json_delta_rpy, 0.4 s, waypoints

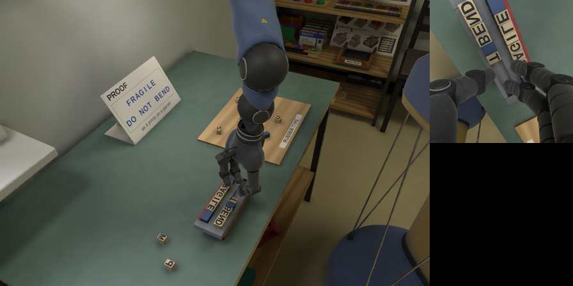R 670 -4 112, 13 -8 -99, 41 -90 13, 16, tips 0 -20 176, 15 22 178, -15 14 175. Camera 782 596 797, -7 -75 -66, -99 14 -4

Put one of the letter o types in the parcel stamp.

{"arm": {"position": {"x": -36.3, "y": -136.9, "z": 1.5}, "rotation": {"roll": 1.1, "pitch": 2.1, "yaw": -9.5}, "grip": 0.13, "thumb": {"thumb_x": 0.0, "thumb_y": -1.6, "thumb_z": 0.5}, "index": {"index_x": 0.0, "index_y": -1.6, "index_z": 0.0}, "middle": {"middle_x": 0.0, "middle_y": 5.9, "middle_z": 2.3}}}
